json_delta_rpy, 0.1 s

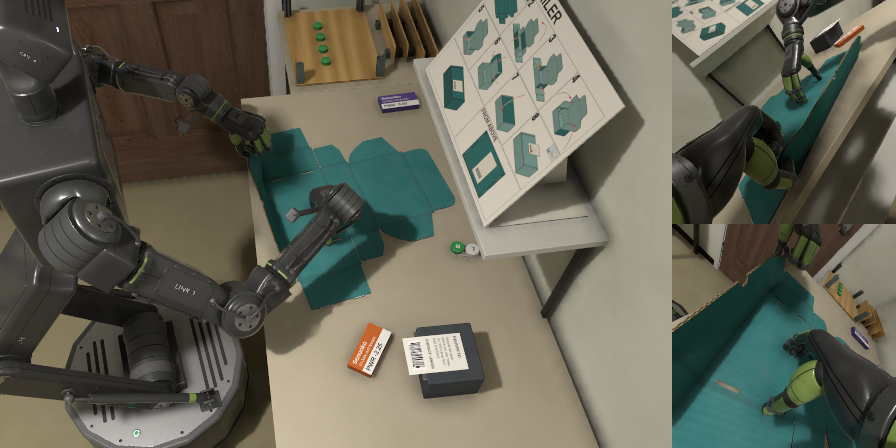R 494 -56 15, 1 1 -100, 4 100 1, 90, tips 15 -7 124, 21 99 125, 5 95 124, -12 100 122, -28 99 105. L 406 154 47, 28 -26 -92, -68 62 -38, 4, tips 17 -19 106, 19 -32 78, 6 -44 74, -10 -40 66, -21 -39 60. Base. Camera 204 -891 1184, 22 56 -80, 94 -33 2

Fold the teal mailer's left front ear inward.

{"right": {"grip": 0.92}, "left": {"position": {"x": 7.5, "y": -3.2, "z": 2.4}, "rotation": {"roll": 0.0, "pitch": -0.1, "yaw": -3.1}}}
